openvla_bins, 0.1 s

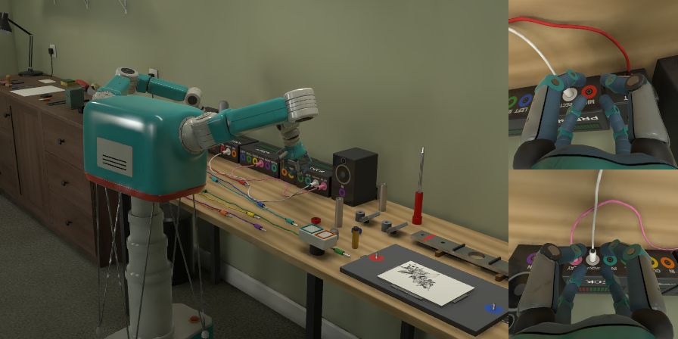R 166 9 2395, 24 83 50, 1 -52 85, 28, tips 0 -20 123, 20 0 123, 0 21 123, -21 0 124. L -198 -124 2869, 28 86 44, -92 10 38, 28, tips 0 21 123, 21 0 123, 0 -21 123, -21 0 123. Base. Camera 1611, 0 -95 -31

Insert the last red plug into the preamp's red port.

128 128 128 128 128 128 57 128 128 128 128 128 128 128 128 128 128 128 128 137 134 110 128 149 136 57 128 128 128 128 128 128 128 128 128 128 128 128 128 128 128
